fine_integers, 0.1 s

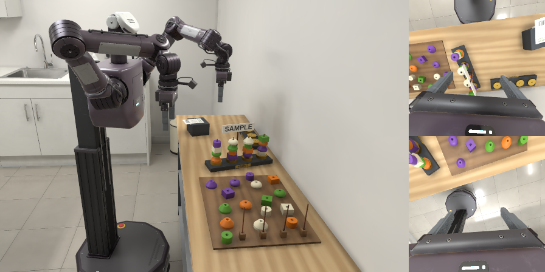R 331 -295 317, 0 0 -100, 0 -100 0, 110. L 508 68 325, 0 0 -100, 0 100 0, 110. Base. Camera 536 -1335 702, -6 92 -38, 100 8 3
33139,-29527,31714,-31396,2,17,11000,50753,6804,32485,-7,-31413,-12,11000,0,0,0

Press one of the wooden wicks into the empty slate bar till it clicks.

33097,-29557,31734,-31396,2,17,11000,50749,6857,32482,-7,-31413,-12,11000,0,0,0
